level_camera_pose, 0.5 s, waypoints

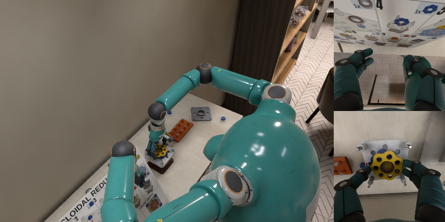R -61 970 773, -2 100 -3, -56 -3 -83, 69, tips 0 -49 145, 12 37 147, -12 37 147. L -139 863 490, 1 100 -1, 58 0 82, 73, tips 0 46 146, 12 -44 147, -12 -45 147. Base. Camera 1082, -2 69 73, 100 2 0
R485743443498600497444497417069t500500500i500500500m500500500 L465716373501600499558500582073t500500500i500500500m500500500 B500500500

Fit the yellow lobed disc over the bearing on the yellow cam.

R485745443498600497444497417054t500506500i500496500m500495500 L465716372501600499558500582073
